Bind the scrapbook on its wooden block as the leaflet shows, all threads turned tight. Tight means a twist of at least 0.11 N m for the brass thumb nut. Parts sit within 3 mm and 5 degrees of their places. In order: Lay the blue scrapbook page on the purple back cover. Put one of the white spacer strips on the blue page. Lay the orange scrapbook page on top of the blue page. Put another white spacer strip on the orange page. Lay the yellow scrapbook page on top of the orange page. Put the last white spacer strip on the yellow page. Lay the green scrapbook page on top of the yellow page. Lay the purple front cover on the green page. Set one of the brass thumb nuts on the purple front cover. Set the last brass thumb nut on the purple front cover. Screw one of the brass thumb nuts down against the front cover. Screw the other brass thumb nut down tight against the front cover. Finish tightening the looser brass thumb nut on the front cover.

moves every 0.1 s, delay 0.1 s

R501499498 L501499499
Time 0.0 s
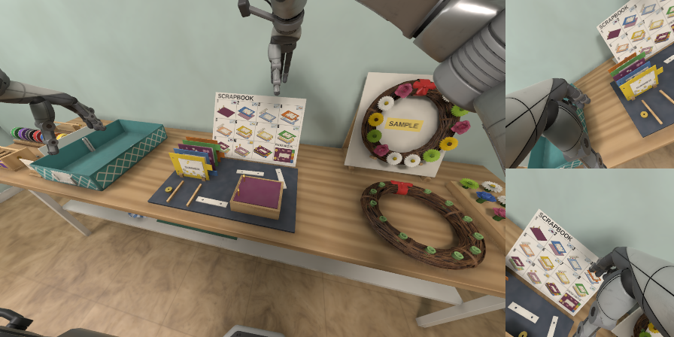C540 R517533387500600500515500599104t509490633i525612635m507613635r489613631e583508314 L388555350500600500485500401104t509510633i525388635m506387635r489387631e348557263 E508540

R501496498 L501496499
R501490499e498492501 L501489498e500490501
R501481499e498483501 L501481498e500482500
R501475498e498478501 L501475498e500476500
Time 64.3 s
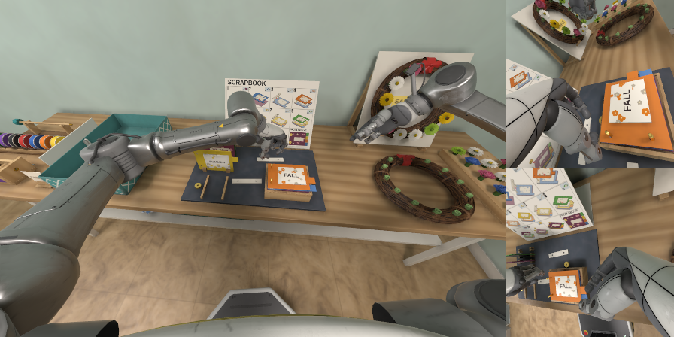C548 R582583358416535458506582557005t516535635i517566635m507547580r489543571e645555280 L519611368500600500414500449014t516471622i518428624m507453580r489456571e414575326 E497548

L501505519501472500500
L501505519501471500500
L500505520501471500500
L501505520501471500500
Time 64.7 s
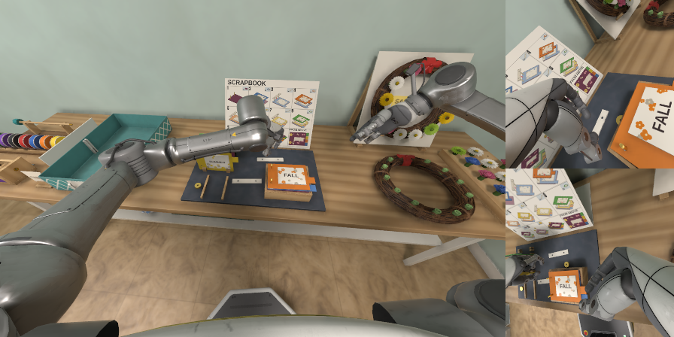C548 R582583358416535458506582557005t516535635i517566635m507547580r489543571e645555280 L520613376500600500442500418014t516471622i518428624m507453580r489456571e421580326 E497548

L501505519501472501500
L501505519501472501500
L501507518501473500500e530501502
L500518513501479500500
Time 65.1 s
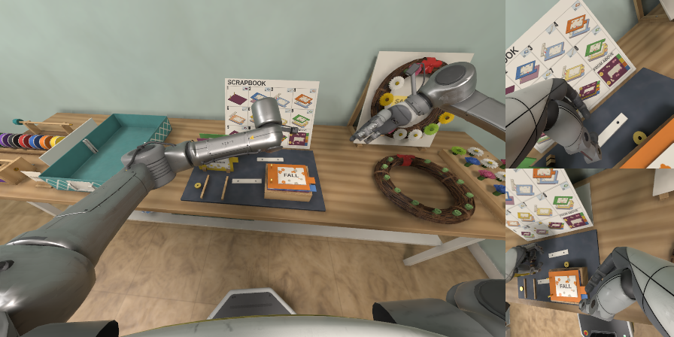C548 R582583358416535458506582557005t516535635i517566635m507547580r489543571e645555280 L520615385500600500481500402014t516471622i518428624m507453580r489456571e432582327 E497548

L500528508501487501500
L499531503501494501500
L498525500
L499514499
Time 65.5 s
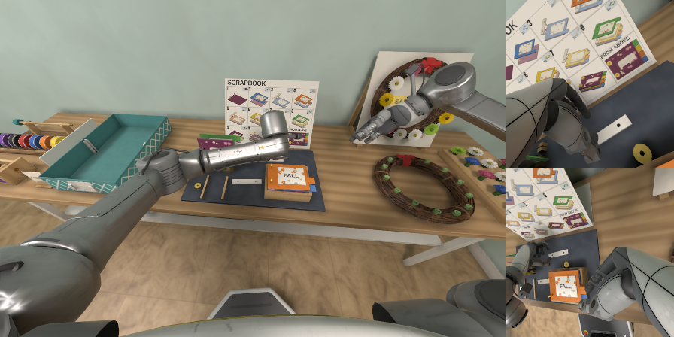C548 R582583358416535458506582557005t516535635i517566635m507547580r489543571e645555280 L520627389499600500498500400014t516471622i518428624m507453580r489456571e439587325 E497548

hold
hold
hold
L498510499
L498520499
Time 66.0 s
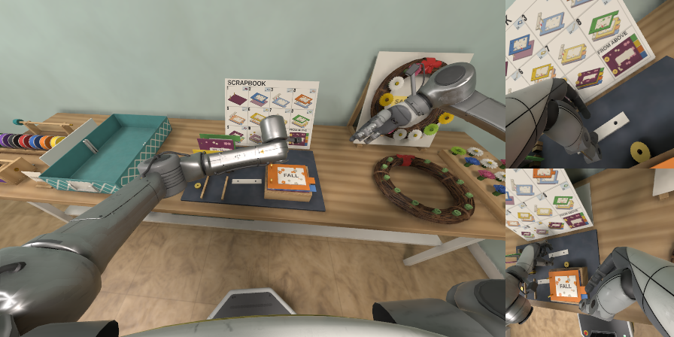C548 R582583358416535458506582557005t516535635i517566635m507547580r489543571e645555280 L520629389499600501497501400014t516471622i518428624m507453580r489456571e439589325 E497548

L499521499500499499500
L499516498e502505498
L499509498500500500500e501501500
hold
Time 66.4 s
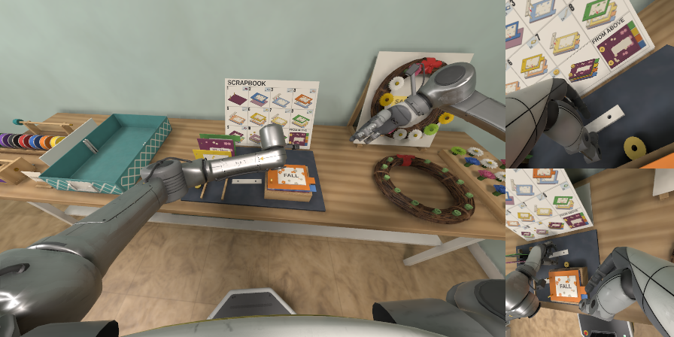C548 R582583358416535458506582557005t516535635i517566635m507547580r489543571e645555280 L520638389500600500498500400014t516471622i518428624m507453580r489456571e439593323 E497548

hold
hold
Lt501496500i501504500
Lt501495500i501506500
Lt501495500
